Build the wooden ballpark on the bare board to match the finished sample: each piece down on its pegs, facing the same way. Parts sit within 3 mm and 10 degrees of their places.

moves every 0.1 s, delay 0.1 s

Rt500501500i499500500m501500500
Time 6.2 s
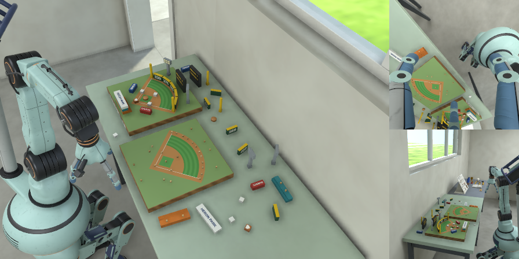C547 R422714407500600500424500565142t500418647i571541647m429541647e364665470

R500499500t500512500i490494500m510494500
R500497500
R500497500t500510499i491495499m509495499
Rt500507499i491495499m509495499
Rt500506500i490495500m510495500
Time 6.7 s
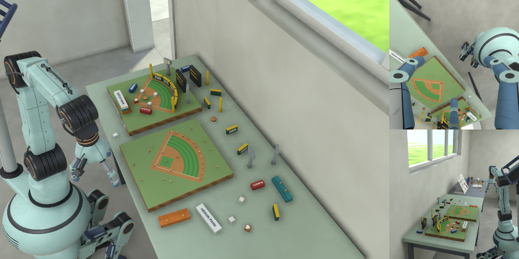C547 R422713407500600500424500565121t500431647i559534647m441534647e364665469

Rt500505500i490494500m510494500
Rt500506500i489494500m511494500
Rt500507500i490494500m510494500 B502500498
Rt500508500i490494500m510494500 B512502488
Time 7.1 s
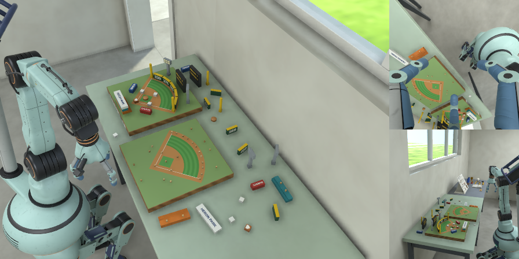C547 R422713407500600500424500565096t500439646i546527647m454527647e364665470

Rt500509500i490494500m510494500 B527504472
Rt500509500i490494500m510494500 B542505458
Rt500509500i490494500m510494500 B550505449
Rt500511500i490494500m510494500 B551505448
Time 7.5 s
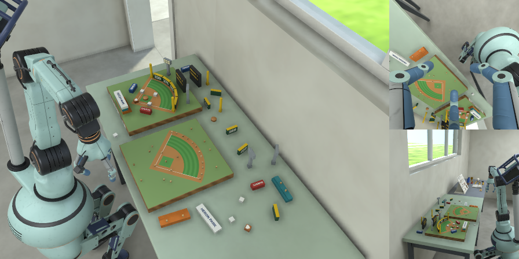C547 R426713414500600500432500573067t500452647i533519647m467519647e374665482

Rt500512500i496497500m504497500 B543504456
Rt500512500i496498500m504498500 B529503470
Rt500505500i499499500m501499500 B512502487
Rt500505499i489494497m511494497
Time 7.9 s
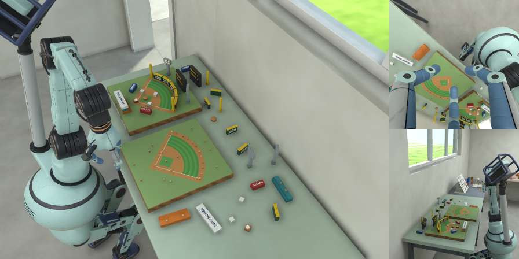C547 R430713420500600500439500579049t500465647i527516647m473516647e385665492

Rt500504500i499499500m501499500
Rt500506499i494497498m506497498
Rt500512496i489494495m511494495
Rt500501501i503502501m497502501
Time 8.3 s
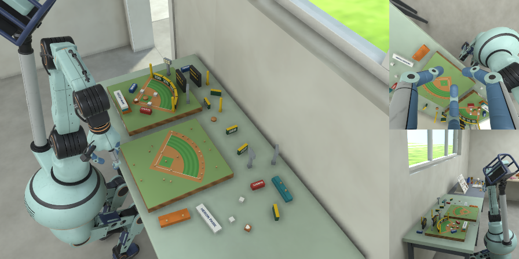C547 R429713419500600500439500579032t500473645i519511644m481511644e384665492

Rt500497502
hold
hold
hold
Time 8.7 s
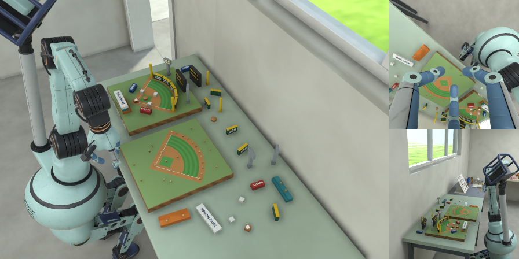C547 R429713419500600500439500579043t500470647i525514646m475514646e384665492

R500495500500490500500t500495500i505503500m495503500
R500490500500482500500t500483500i515509500m485509500
R502491499500486500500t500472500i525514500m475514500
R505494498500492500500t500466500i531518500m469518500
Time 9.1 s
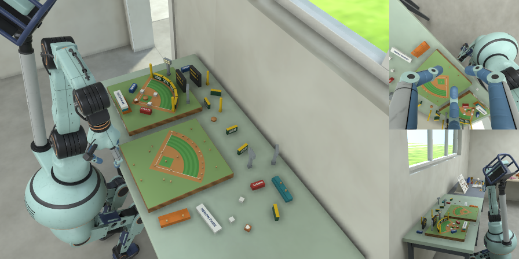C547 R429711419500600500426500567075t500453647i539522647m461522647e384665491

R509497496500490500500t500468500i529517500m471517500
R514499493500483500500t500482500i519511499m481511499
R517500492500471500500t500491499
R519500491500461500500t500496499
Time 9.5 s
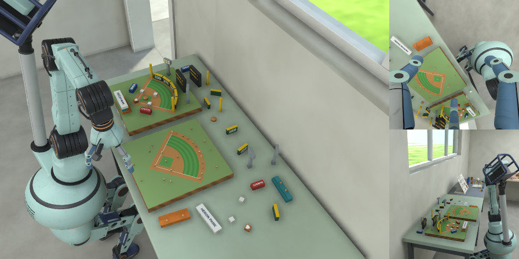C547 R435710416500600500411500545139t500423647i567539647m433539647e387664486

R520500491500456500500
R521501491500455500500
R520501491500456499500t500501500
R520500491500455499500t500501500
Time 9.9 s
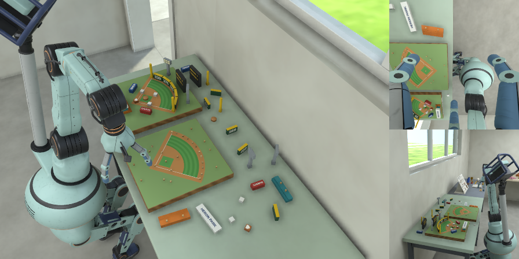C547 R443710412500600500402500480141t500420647i568539647m432539647e392664480

R520500490500455500500
R520500490500456500500
R520500491500456500500
R520501491500455499500
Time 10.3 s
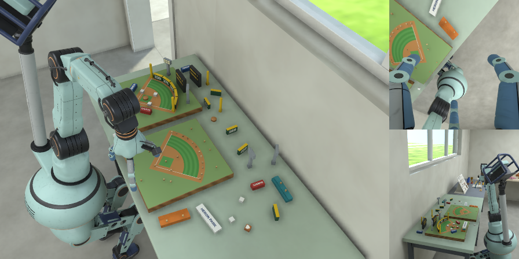C547 R451710408500600500429500429141t500421647i568539647m432539647e397665473

R520504491500455499500
R520509490500455500500
R520518491500456500500
R520528491500455500500
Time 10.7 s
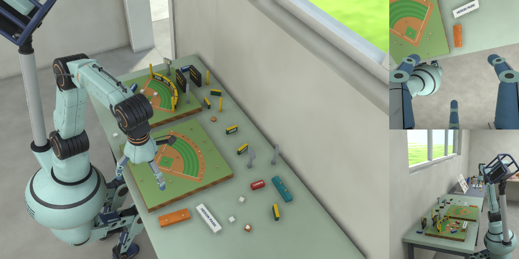C547 R461714404500600500497500400141t500421647i568539647m432539647e403667467

R520536491500455500500
R520540491500456500500
R520543491500455499500
R520543491500455499500
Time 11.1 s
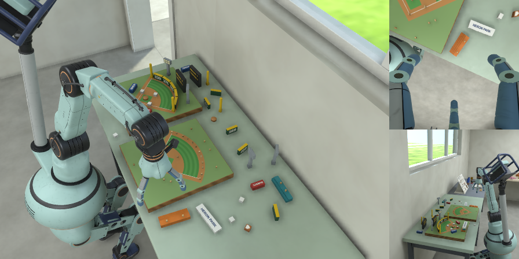C547 R469728401500600500553500415141t500421647i568539647m432539647e409670462

R519543491500456500500
R519543492500458500500
R515543493500466500500
R511543495500475499500
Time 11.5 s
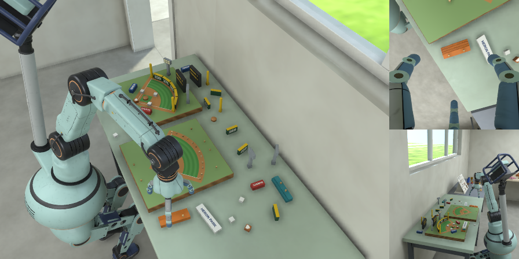C547 R477749397499600500595501468141t500421647i568539647m432539647e416675456

R506542497500485499500
R502540499500494500500
R500533500
R500525500
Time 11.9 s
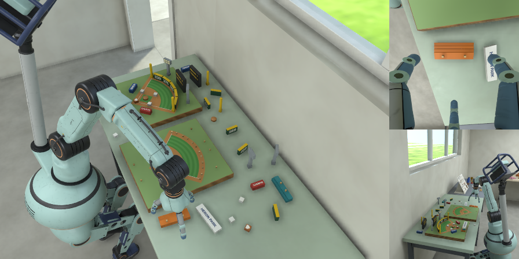C547 R479765396499600500598501481141t500421647i568539647m432539647e421678454

R500515500
R500507500
hold
R500501500
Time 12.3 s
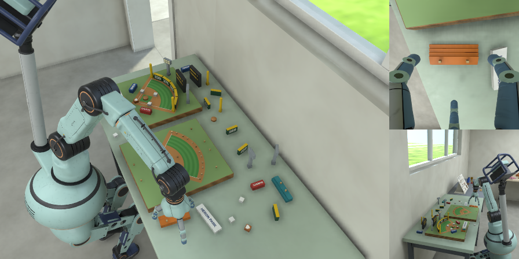C547 R479771396500600500598500481141t500421647i568539647m432539647e422679453

hold
hold
hold
R500501500
R499504500
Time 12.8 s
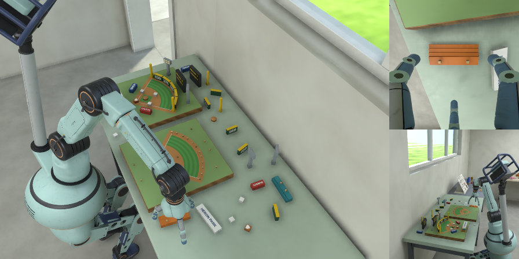C547 R479771396500600500598500481141t500421647i568539647m432539647e422679453

R499509499500499499500
R500513499
R500514500
R500514500t500504500i497498500m503498500
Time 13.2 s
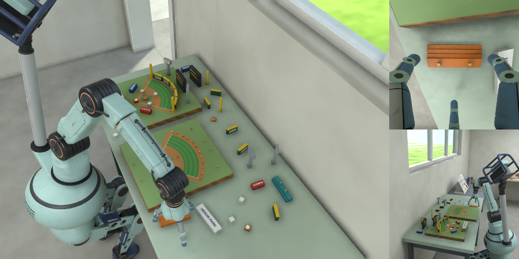C547 R479777395501600500598499482141t500421647i568539647m432539647e423680452

R500511500t500504501i495497501m505497501
R500506500t500503500i498499500m502499500
R500502500t500503501i496498501m504498501
Rt500499500i501500500m499500500
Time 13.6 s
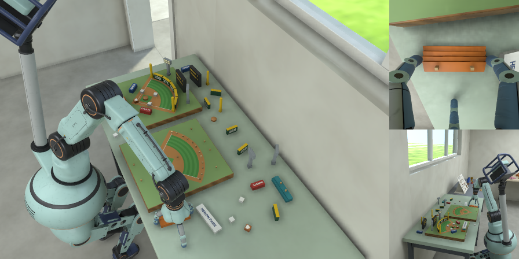C547 R479779395501600500598499482131t500426647i563537647m437537647e424680451

Rt500502501i496497501m504497501
Rt500503499i498499499m502499499
Rt500506500i500500499m500501500
Rt500503500i497498501m503499501
Rt500505501i490494502m508495502
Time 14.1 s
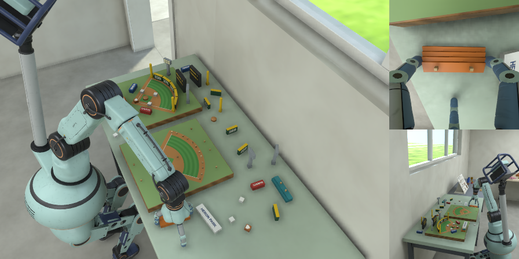C547 R479779395501600500598499482128t500429647i562536647m438536647e424680451

Ri489493503m509494502
Rt500508501i490493502m508495501
Rt500509501i492492501m505497500
Ri493491501
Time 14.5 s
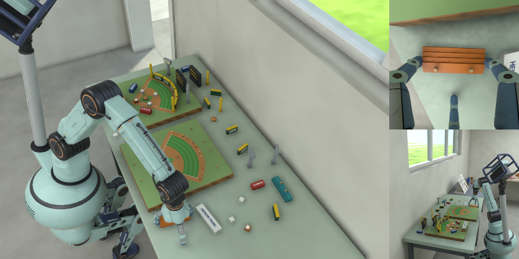C547 R479779395501600500598499482116t500430647i558537648m449529649e424680451

hold
Ri493489501
hold
R500496500
R500489501
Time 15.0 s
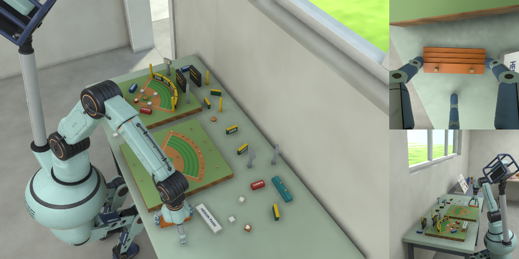C547 R479779395501600500598499482115t500430647i558537647m450529649e423680452

R499477501500501500500
R497469503500503500500
R489471511500509500500
R481479521500517500500
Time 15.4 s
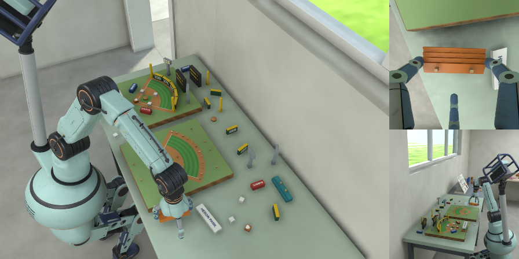C547 R477768398501600500597499475115t500430647i558536647m450529649e419676456

R471489533500526500500i494489501
R464496542501533501500
R459499547501537501500
R459499549501538500500
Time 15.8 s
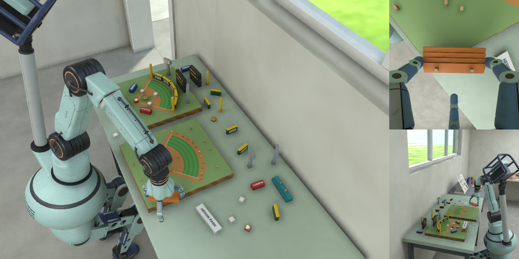C547 R460765417501600500571499430116t500430647i560536647m450529649e405668470

R460499549501538500500
R461499549501538501500
R463500549501538501500
R465500548501536501500
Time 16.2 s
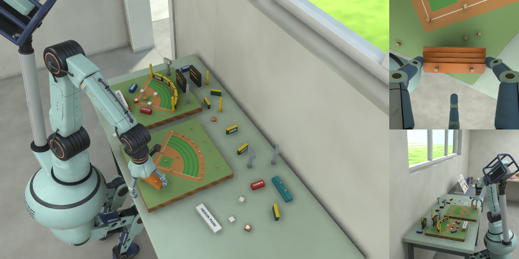C547 R446765435501600499529499404116t500430647i560536647m450529649e386664487

R472500540501530501500
R481500529501522501500
R491500517501512500500
R497500508501505500500
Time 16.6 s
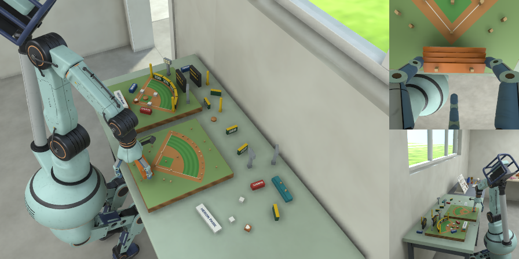C547 R436765449501600499494499400116t500430647i560536647m450529649e372664494

R496503500
R492507496
R490508495
R491507496
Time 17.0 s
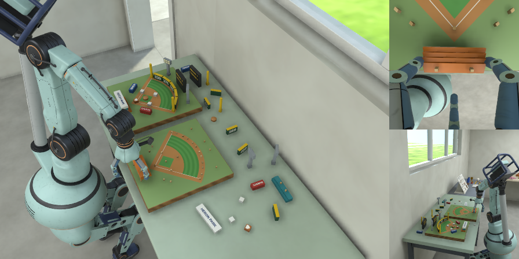C547 R434767448501600500494500400116t500430647i560536647m450529649e372664495

R494504497
R498502499
hold
R500500500
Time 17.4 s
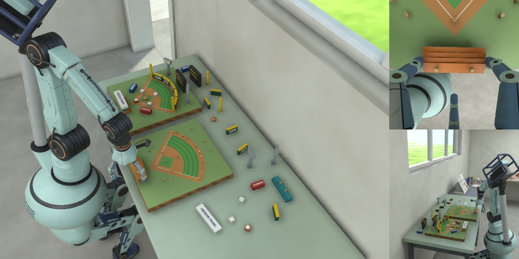C547 R432769447501600500494500400116t500430647i560536647m450529649e373665495

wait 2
R501501500
R503501501500500501500
R503502501
R503502501500499501500
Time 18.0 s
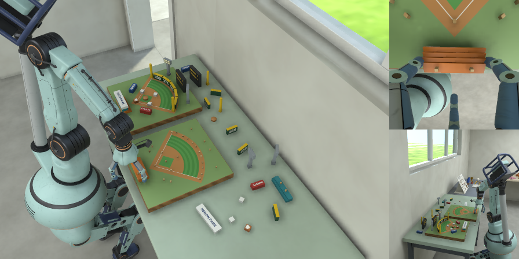C547 R433769447500600500494500400116t500430647i560536647m450529649e373664494

R502502501
R501502500
R500503500
R500503500
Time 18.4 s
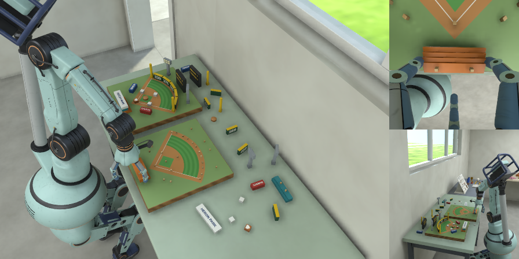C547 R433770447499600500495500400116t500430647i560536647m450529649e374664493

R500503500
R499503500
R499504500
R500503500
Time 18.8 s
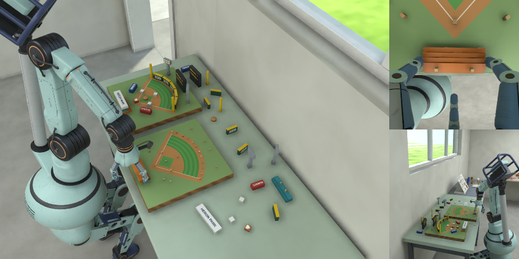C547 R433772447499600500495500400116t500430647i560536647m450529649e375664493

hold
hold
Rt500506501i494493502
Rt500502501i498497501
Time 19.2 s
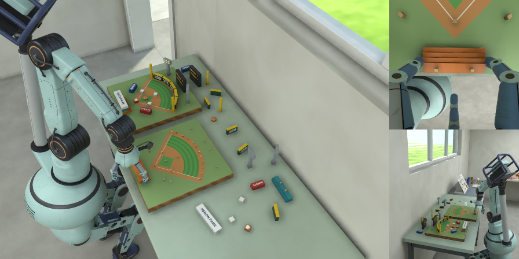C547 R433772447499600500495500400116t500430647i560536647m450529649e375664493

Rt500499500i501500500m499501500
Rt500497500i503501500m497502500
Rt500495500i504502500m495503501
Rt500490499i509504499m488507499
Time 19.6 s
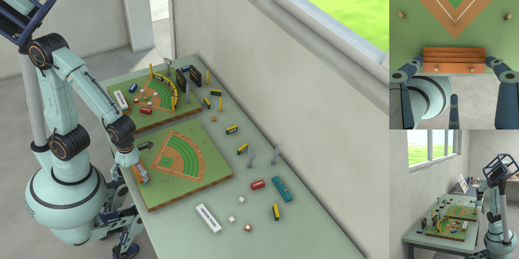C547 R433772447499600500495500400123t500427647i563538647m447531649e375664493

Rt500494499i505502499m488507498
Rt500498500i502500500m490506498
Rt500501500m494503498
Rt500501500m497502499
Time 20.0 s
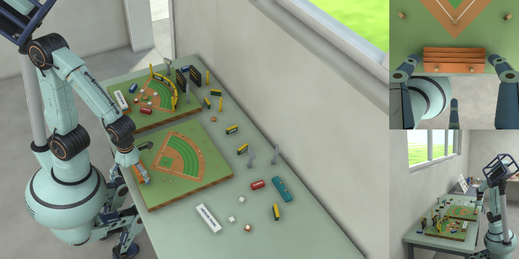C547 R433772447499600500495500400140t500421647i568539647m433538647e375664493

Rt500501500
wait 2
R501495501
R503489502t500506500i495497500m504497500
R508485505500499500500t500512500i490494500m509494500
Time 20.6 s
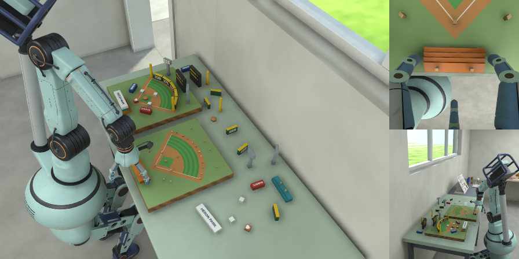C547 R434770448499600500495500400137t500423647i566538647m434538647e374664493

R515485508500498500500t500511500i490494500m509495500
R527490515500497500500t500508500i491495500m509495500
R538496522501495500500t500505500i491495500m509495500
R547500528501493500500t500504500i490494500m509495500
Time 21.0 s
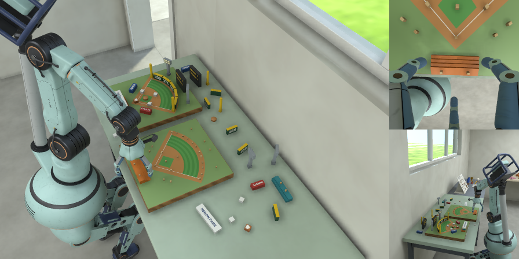C547 R442765453499600500498500400113t500435647i555532647m445532647e377664490

R552501531502492500500t500505500i490494500m509495500
R554501533502491500500t500507500i490494500m509495500
R555501533502491499500t500508500i490494500m509495500
R556501533502492499500t500508500i490494500m510494500
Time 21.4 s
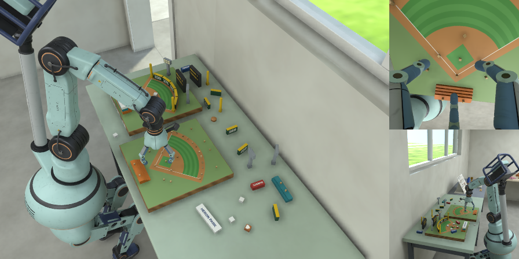C547 R465765466498600501511501401090t500443647i543525647m456526647e393665484

R555500533502492499500t500508500i489494500m510494500
R555500533502492499500t500508500i489494500m511494500
R555501533502492499500t500511500i489494500m511494500
R556501533502492499500t500512499i495497499m510494499
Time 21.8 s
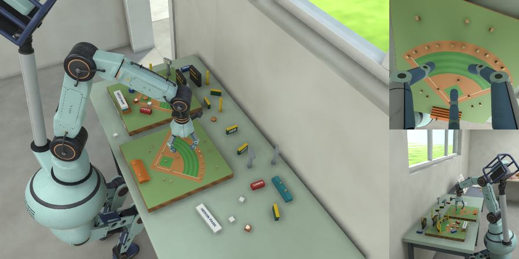C547 R491765482498600503524503403060t500455647i529517647m469518647e412671485

R557501533502491499500t500512499i495497499m506497499
R556501532502491499500t500512500i497498500m504498500
R557501533502492499500t500501500i496498499m504498499
R556501533502492499500t500503499i492495498m508495497
